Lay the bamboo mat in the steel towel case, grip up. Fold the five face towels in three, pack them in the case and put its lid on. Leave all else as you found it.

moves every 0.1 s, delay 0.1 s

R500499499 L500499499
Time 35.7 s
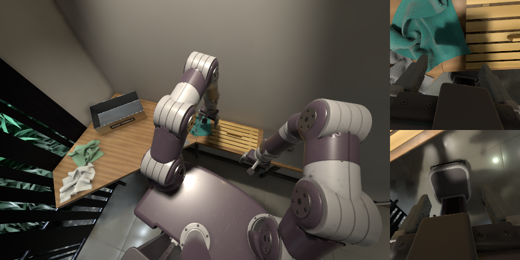C560 R574690304500600499587500450094e571564290 L520691371500600499587500450094e506572341 E531560

E491499
E468497
E435494
E402491
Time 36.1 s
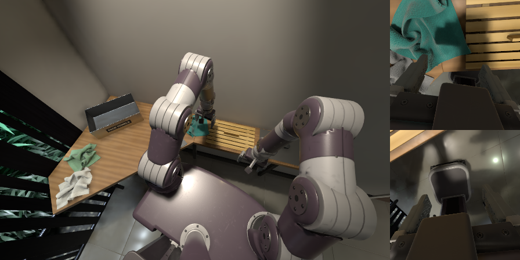C560 R570690308500600499590500456094e568564294 L512691372500600499590500456094e499573340 E528559

E375488
E361487
E361487
E375488
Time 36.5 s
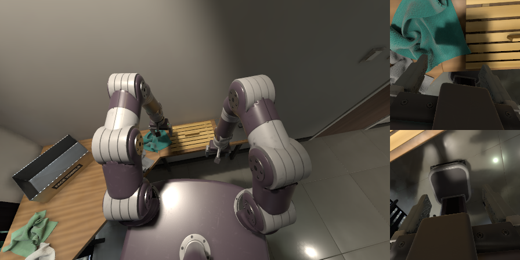C557 R524691330500600499600500505094e530565316 L443692357500600499600500505094e447573324 E499557

E402491
E438494
hold
hold
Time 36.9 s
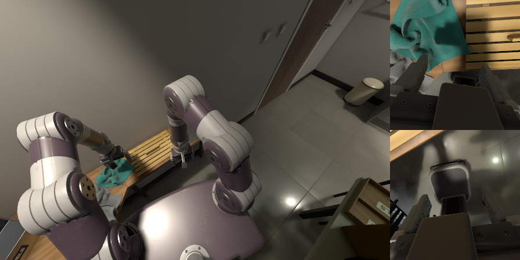C555 R484691329501600499590500543094e494565319 L398693323500600499590500544094e416574294 E476555

hold
hold
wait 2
L503499502500503500500
L507499505500507500493
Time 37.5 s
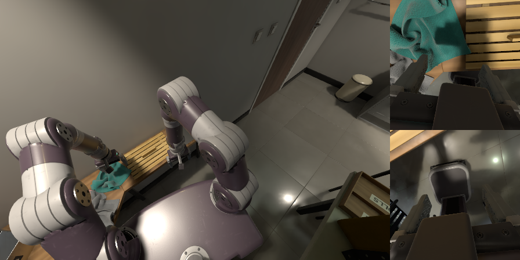C555 R482691329501600499589500546094e492565319 L396693320500600499589500546094e414574291 E474554

L511499509500512500500
L513500512500515500492
L514500513500516500500
L514500514501517500496
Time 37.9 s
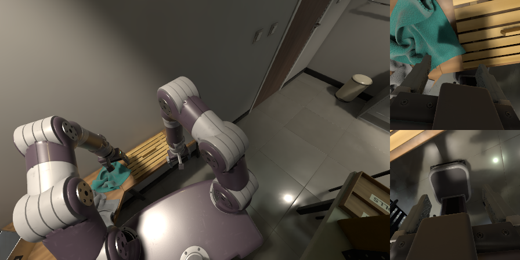C555 R482691329501600499589500546094e492565319 L399693324501600499595500532082e417575294 E474554

L514500514501517500500
L514501513500516500495
L514501514500516500500
L515502514501516500495
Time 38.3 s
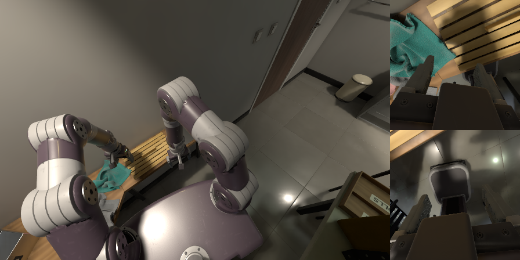C555 R482691329501600499589500546094e492565319 L405693330500600499600500508073e421577297 E474554

L515502514501517500500
L514502514500517500496
L514503514500516500500
L514504514501516500495
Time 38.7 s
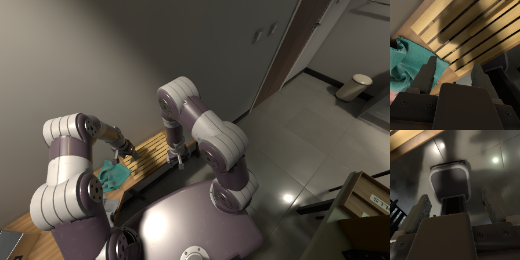C555 R482691329501600499589500546094e492565319 L410695336500600499599500484064e424579300 E474554

L514504514501516500500
L515504514500516500495
L515504514500517500500
L515505514501517500496
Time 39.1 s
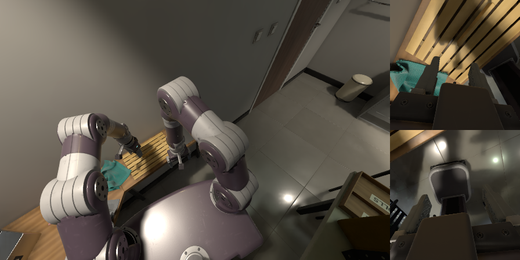C555 R482691329501600499589500546094e492565319 L416697343500600499592500461054e428583304 E474554

L514506514501516500500
L514507515501516500497
L514513515500516500500
L514519514500516500500
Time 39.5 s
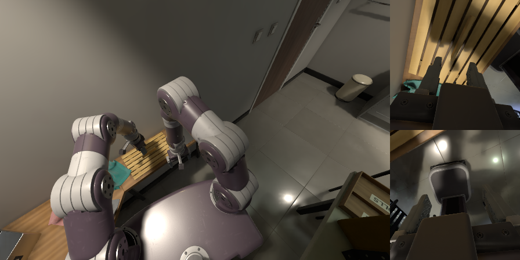C555 R482691329501600499589500546094e492565319 L422700349500600500580500440047e432587307 E474554

L512520511501513500500
L509516508501509500500
L505509504501505500500
L501503501501502500497
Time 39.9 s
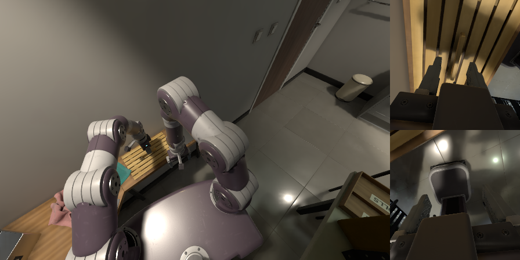C555 R482691329501600499589500546094e492565319 L427707354500600500567500426047e435596310 E474554

L500500499500500500497
hold
hold
hold
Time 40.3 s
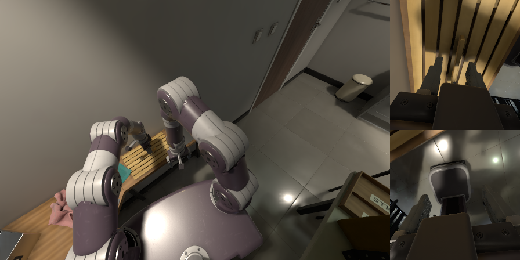C555 R482691329501600499589500546094e492565319 L427708355500600500566500425044e435598311 E474554

hold
L500498499
L500498498
L500498498
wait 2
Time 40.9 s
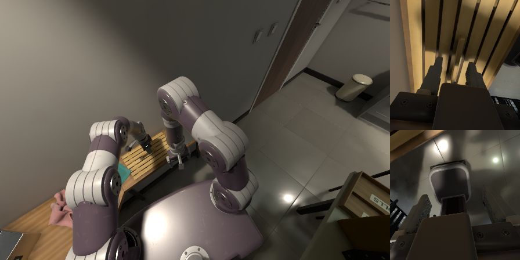C555 R482691329501600499589500546094e492565319 L427708355500600500566500425044e435597310 E474554

hold
L501509499500500500496
L502518498500500500491
L502523498
L502520498501500500500
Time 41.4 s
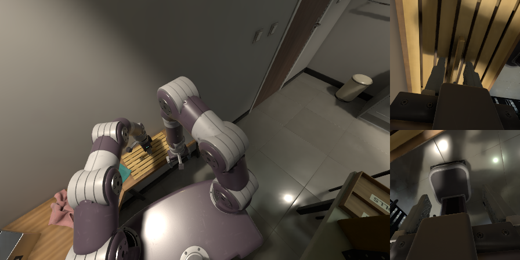C555 R482691329501600499589500546094e492565319 L427712355500600499566499425035e435601311 E474554

L501512499
L501504499
hold
hold
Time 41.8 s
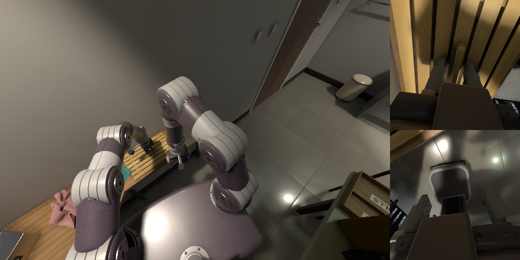C555 R482691329501600499589500546094e492565319 L427717354500600500566500425035e435605312 E474554

L500501499500500500483
hold
hold
hold
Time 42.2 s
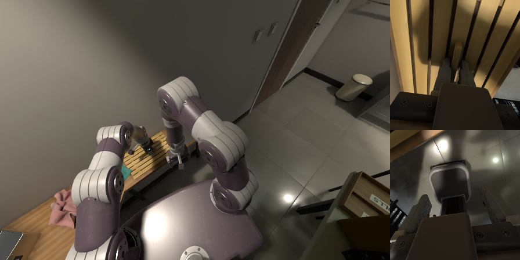C555 R482691329501600499589500546094e492566319 L427717354500600500566500425018e435605312 E474554

L500501499501500500482
hold
L501501499500500500500
hold
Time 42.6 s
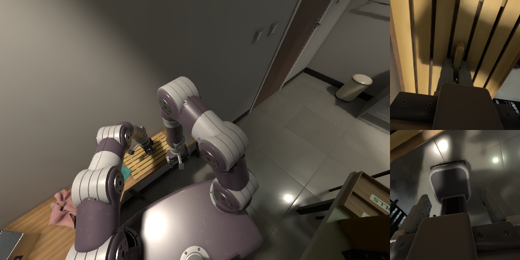C555 R482691329501600499589500546094e492566319 L427717355500600500566500425012e435605312 E474554

hold
hold
L502498499
L503494500
L503487500
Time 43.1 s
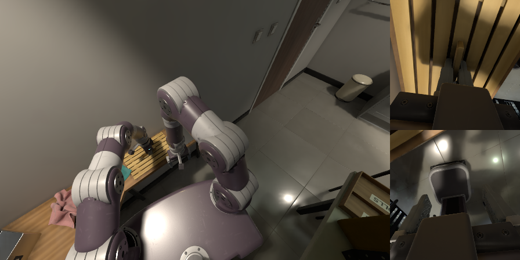C555 R482691329501600499589500546094e492566319 L428717354500600500566500425012e435605312 E474554

L503481499
L502478497
L500476495
L497475491
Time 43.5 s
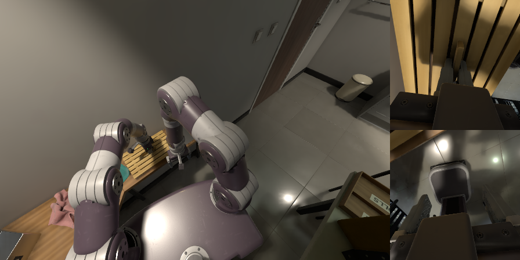C555 R482691329501600499589500546094e492565319 L429711354500600500566500425012e436599311 E474554

L496474487
L494472482
L492469479
L490468474
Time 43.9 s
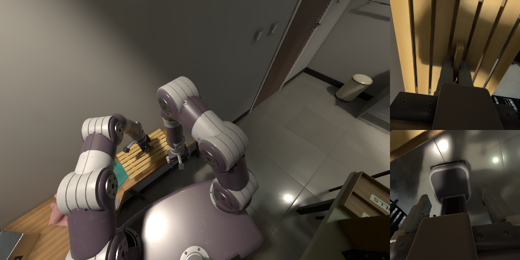C555 R482691329501600499589500546094e492565319 L427701349500600501566500425012e435588307 E474554

L489468472
L490472475
L492478481
L495488489
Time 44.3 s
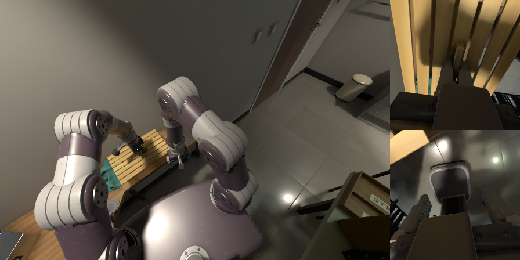C555 R482691329501600499589500546094e492565319 L423688339500600501566500425012e433574300 E474554

hold
hold
hold
L501498499
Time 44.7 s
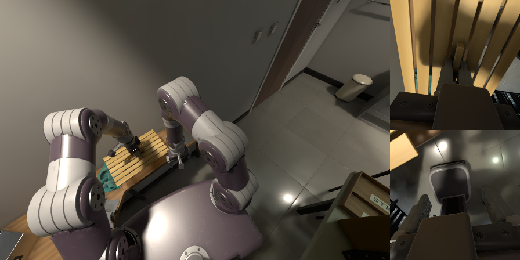C555 R482691329501600499589500546094e492565319 L422686337500600500566500425012e432571298 E474554

hold
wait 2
L501498499
hold
hold
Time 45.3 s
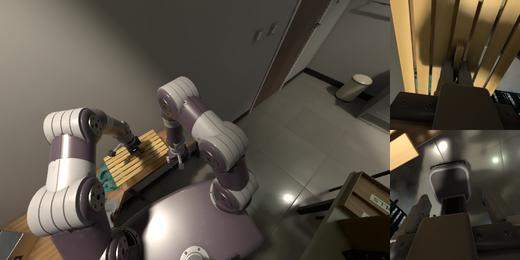C555 R482691329501600499589500546094e492565319 L422685337500600500566500425012e433571297 E474554

hold
B498503502
B492513508
B484527516
B476540523
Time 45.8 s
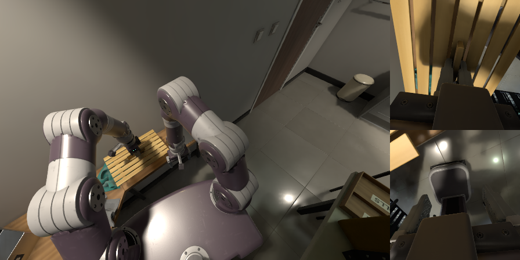C555 R481692328500600499589500546094e491565317 L422685336500600499566500425012e431571296 E474554

B471546527
B471547528
B474543526
B480534520
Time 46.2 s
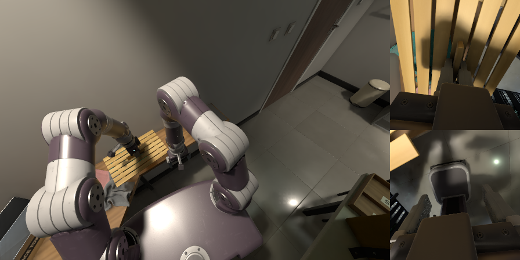C555 R482691329501600500589499546094e493565319 L423685337501600500566500425012e434570298 E474554

B488520512
B496508508
B502507514
B507515527
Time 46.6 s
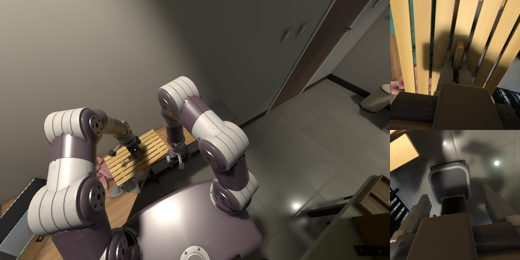C555 R483691330501600500589499546094e494566321 L423685338500600500566500425012e434571299 E474554

B509525543
B511534556
B512540566
B513544572
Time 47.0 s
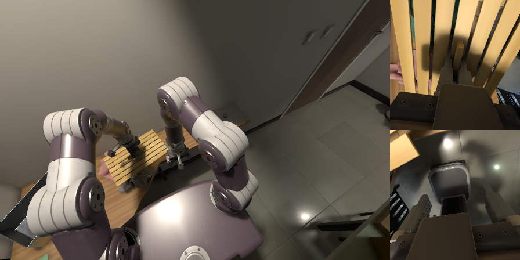C555 R481691328500600499589500546094e490566318 L421685336500600500566500425012e431571296 E474554

B513545574
B513543572
B512540567
B511534558
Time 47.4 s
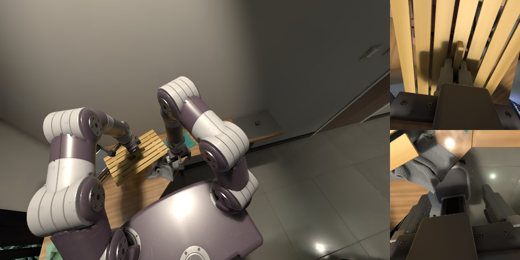C555 R482691329501600499589500546094e493565318 L422685336500600500566500425012e433571297 E474554

B509527545
B506518531
L504498500 B503509515
hold
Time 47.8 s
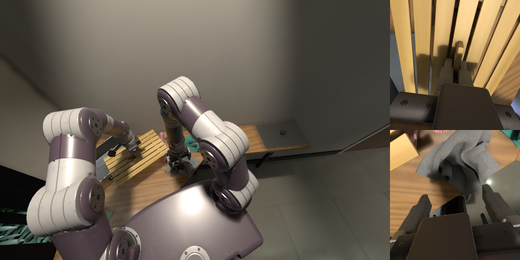C555 R483691329501600499589499546094e494565319 L423686337501600500566500425012e435571298 E474554

hold
hold
hold
hold
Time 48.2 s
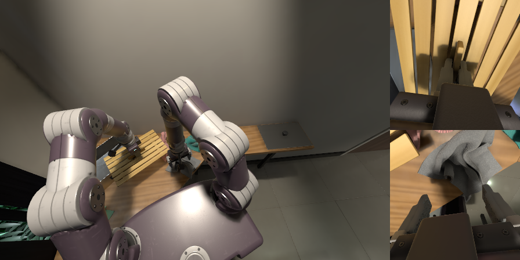C555 R482691329501600499589500546094e491565319 L422685336500600500566500425012e432571297 E474554

hold
hold
hold
E505501
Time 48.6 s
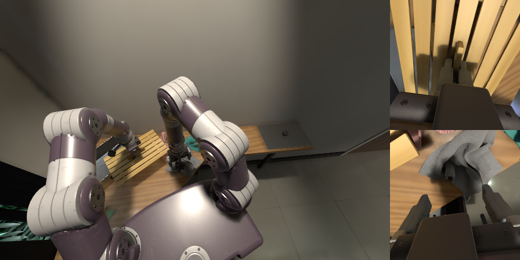C555 R482691329501600499589500546094e492565319 L422685337500600500566500425012e433571297 E474554

E525502
E556503
E591505
E618507
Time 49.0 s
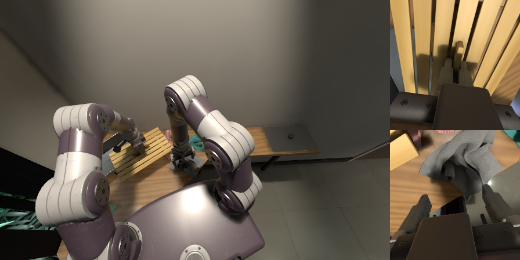C555 R490691330501600499592500538094e499565320 L431685343500600500560500420012e438571303 E479555

E632508
E631508
E613506
E582504
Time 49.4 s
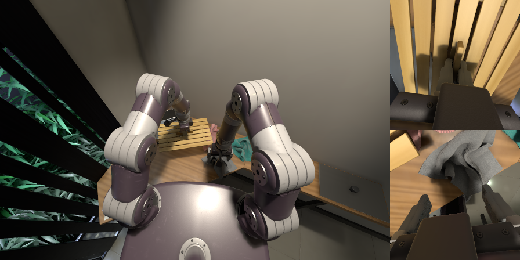C557 R540691325500600499599500488094e543565311 L495685365500600500513500401012e482570326 E508556

hold
hold
hold
hold
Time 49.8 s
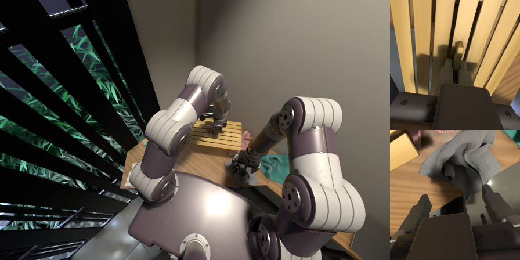C558 R565690311500600499592500461094e564565297 L532684362500600500485500401012e509570329 E524557

hold
hold
hold
L496499505500499500500
L492500511
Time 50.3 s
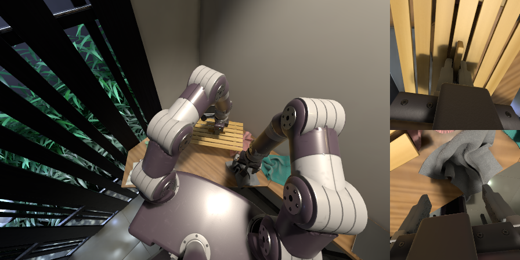C558 R565690311500600499592500460094e564565297 L533684362500600500484500401012e510570329 E525557

L487501518500498500500
L484501523501497500500
L483501526501496500500
L483501526500496500500
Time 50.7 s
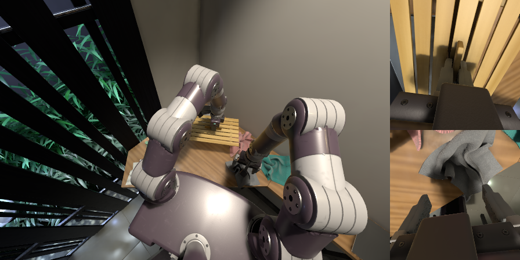C558 R565690311500600499592500460094e564565297 L528685370500600500488500401012e507572333 E525557

L483501526500496500500
L482501526501496500500
L482501526501496500500
L483501525501497501500
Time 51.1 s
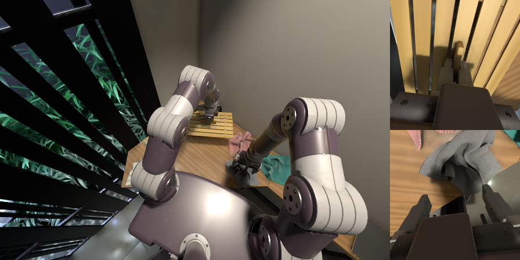C558 R565690311500600499592500460094e564565296 L520687381500600499494500400012e502576339 E525557

L483501525501497501500
L483501525501496500500
L483501525500496500500
L483501525500497500500
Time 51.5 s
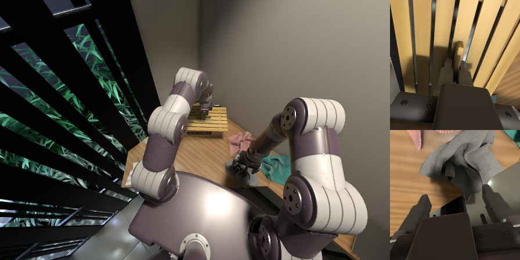C558 R565690311500600499592500460094e564565296 L513688392500600500499500400012e497581344 E525557

L486501520501497500500
L490500514
L495499507
hold
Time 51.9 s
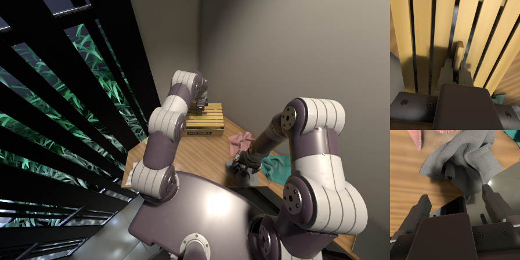C558 R565690311500600499592500460094e564564296 L508689400500600500502500400012e493586348 E525557

hold
hold
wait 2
L501499498
hold
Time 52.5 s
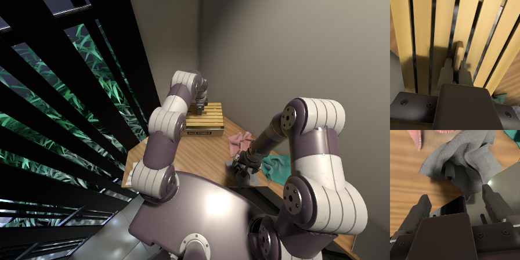C558 R565690311500600499592500460094e564564296 L507689400500600500502500400012e493587348 E525557

hold
L500498499
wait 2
L500500499
L500503499500499500500
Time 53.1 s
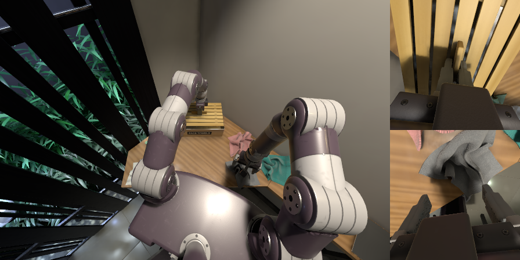C558 R565690311500600499592500460094e564564296 L508689400500600500502500400012e493587348 E525557

L500506498
L500507498
L500507498
L500507498
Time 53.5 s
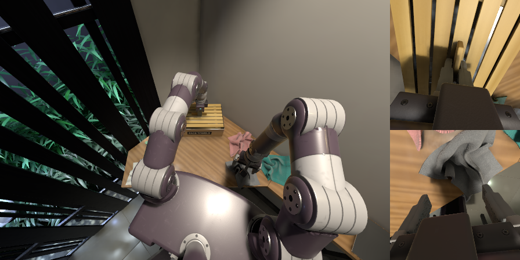C558 R565690311500600499592500460094e564564296 L508692400500600500503500400012e493589349 E525557

L500506498
L501505498500499500500
L501503499499499499500
hold
